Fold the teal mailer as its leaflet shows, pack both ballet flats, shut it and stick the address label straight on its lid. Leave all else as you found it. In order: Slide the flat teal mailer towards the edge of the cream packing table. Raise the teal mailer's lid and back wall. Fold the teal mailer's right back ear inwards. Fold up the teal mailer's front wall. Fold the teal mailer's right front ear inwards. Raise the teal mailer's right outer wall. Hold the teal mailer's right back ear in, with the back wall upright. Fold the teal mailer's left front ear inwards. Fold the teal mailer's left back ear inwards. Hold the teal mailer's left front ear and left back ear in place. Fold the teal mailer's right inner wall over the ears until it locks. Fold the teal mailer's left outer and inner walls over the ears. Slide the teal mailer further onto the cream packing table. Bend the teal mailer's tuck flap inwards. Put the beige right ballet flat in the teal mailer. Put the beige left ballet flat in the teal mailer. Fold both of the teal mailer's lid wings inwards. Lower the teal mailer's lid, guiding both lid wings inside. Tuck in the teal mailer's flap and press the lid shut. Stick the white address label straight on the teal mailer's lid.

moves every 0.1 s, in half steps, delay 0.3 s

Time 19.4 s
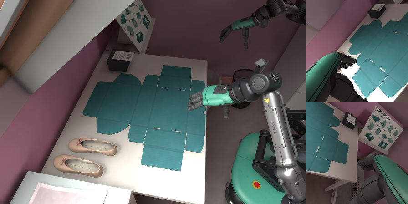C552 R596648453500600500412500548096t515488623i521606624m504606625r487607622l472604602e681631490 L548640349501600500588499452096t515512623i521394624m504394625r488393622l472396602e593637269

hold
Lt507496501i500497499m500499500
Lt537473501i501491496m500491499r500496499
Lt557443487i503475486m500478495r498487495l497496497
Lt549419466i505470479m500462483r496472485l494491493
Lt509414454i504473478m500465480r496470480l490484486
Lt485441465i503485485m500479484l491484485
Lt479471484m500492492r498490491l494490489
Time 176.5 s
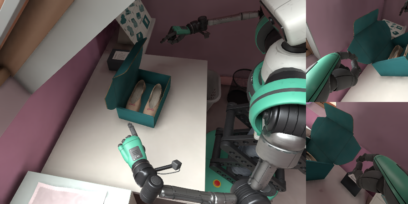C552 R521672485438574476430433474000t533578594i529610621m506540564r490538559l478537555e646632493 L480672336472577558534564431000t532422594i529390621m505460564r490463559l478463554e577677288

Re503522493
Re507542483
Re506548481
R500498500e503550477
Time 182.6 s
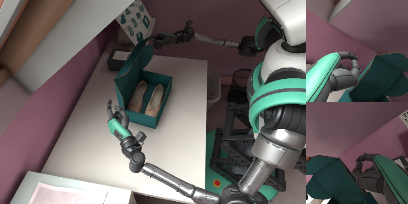C552 R504661462454518413413473540000t533578594i529610621m506540564r490538559l478537555e626668473 L472661366518518597594527478000t532422594i529390621m505460564r490463559l478463554e561668281

R470496424500500500500 L522498579e491506520
R479500428 L526498570499500502500e499508517
R495506437503500503500 L536508553502500505500e512516514
R513512449505500509500t499500501 L542512533503500508500
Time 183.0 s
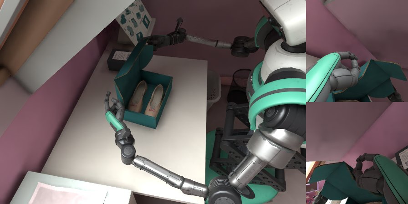C552 R497657454467499405406489533000t533578594i529610621m506540564r490538559l478537555e617669472 L471657377533500594594510467000t532422594i529390621m505460564r490463559l478463554e554668288

R533518464505500513500t499499501 L548518510503498512500t500500501
R544522473506500516500i500498501 L551522494505500518500
R548530475505500518500t499498504e539524465 L553530488505502518500t501501503i500503502
R545532476505498518500t500497505 L550532489505502518500t501502503i499504502
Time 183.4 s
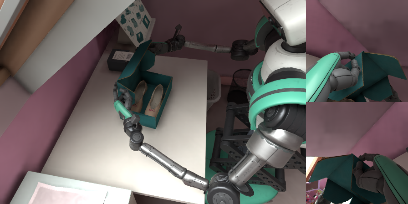C552 R495658441467500406407486533000t533579592i529611620m506540564r490538559l478537555e616672468 L478658388533500594593514467000t532422594i529388621m505460564r490463559l478463554e556671291

R541534481506498516500i498496502 L546534489505502518500t501503504i498506502
R534532482505498513500t501497505i498495502 L538532492504504515500i498505502
R519518486503496508500t501496505 L523520497i498505502
R506506492t501496505i497495502 L510508502t502503504i497505502
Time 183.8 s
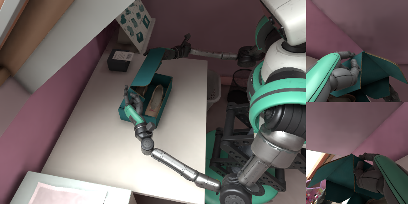C552 R505663437466500406410473533000t532580592i530613620m506540564r490538559l478537555e625677460 L488664385531500595591527470000t532420592i530386620m505460564r490463559l478463554e568676292

R501502494502498501500t501496505i497495502 Li497506502
Rt502496505i497495502 Lt502504505
Rt502497505 Li497506502
Rt502497505 Li497505502
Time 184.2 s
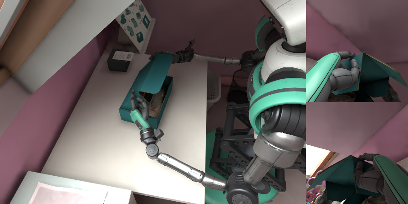C552 R509668435466499406411466532000t532579593i530611621m506540564r490538559l478537555e628680456 L493668384532500595589534470000t532421593i530388620m505460564r490463559l478463554e573679294

Ri498496502 Li497505502
Lt501503505
R503502493t502497505 L507504503499502502500
R511512490503496503500i497495502 L517512501500502504500i497505502
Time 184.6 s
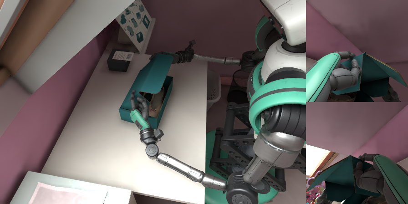C552 R509668435466499406412466532000t532578594i529610621m506540564r490538559l478537555e628680455 L493668384532499595589534470000t533422594i529391621m505460564r490463559l478463554e573679294

R520522489505496509500 L528522497501502507500
R524528489504496511500 L531530494502502510500t500504505
R524532489504498511500t501497505 L529534493502502512500i497504502
R522532490505498509500 L525534493502502512500
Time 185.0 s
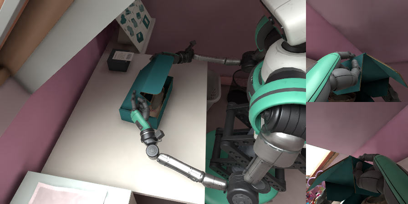C552 R511669435466499406412465532000t533578594i529610621m506540564r490538559l478537555e629680454 L494669383532499595589535470000t533422594i529391621m505460564r490463559l478463554e574679295

R518526499505498509500 L518532493502502510500t501503504
R515510522 L507520490
R513496545506498502500t501498503i499498501 L497510486
R516484559520498504500t500500499i501501499 L496504489t501502502
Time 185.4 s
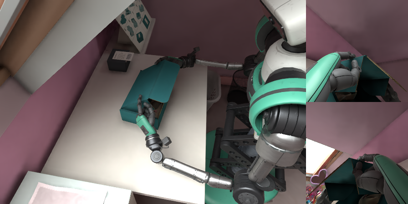C552 R516675433467499406415457530000t533578595i528609622m506540564r490538559l478537555e631682449 L499675381532500595586543472000t532422595i529390621m505460564r490463559l478463554e580682297

R519476556535500509500t499502496i502503498e511476555 Lt500499498i499502501
R518474538545500511500i502503499 Lt500497496i500502501
R517476521552500511500 Lt499497497
R516476513554500512500 Li500502501
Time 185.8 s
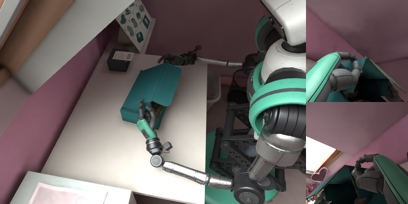C552 R519675441468505405416452526000t534576598i527606623m506540564r490538559l478537555e631681453 L499678379532500595584545471000t533425598i527392622m505460564r490463559l478463554e581682298

R516476513554500512500
R518476514554500512500 Li500501500
R518476514554500512500
R517478512551500513500
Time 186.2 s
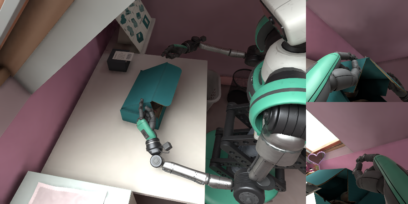C552 R523671448466536413421439505000t533577595i529609622m506540564r490538559l478537555e635675463 L499678379532500595584545471000t533422595i528392622m505460564r490463559l478463554e580682298

R517478512551500513500e524464536
R517478512554500512500
R513478501552498510500 Li500500499
R496470468544498504500
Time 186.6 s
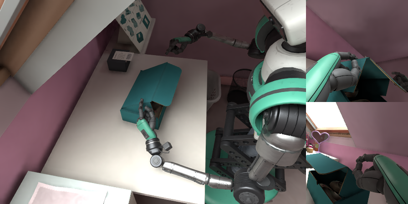C552 R526667452461564434427435479000t533577595i529609622m506540564r490538559l478537555e640669471 L499678379533500595584545471000t532422595i528392622m505460564r490463559l478463554e580682298

R480464435537498496500
R467460410525498491500
R460460396514498487500e405480529
R456460390511502485500e380504505 Li500500501
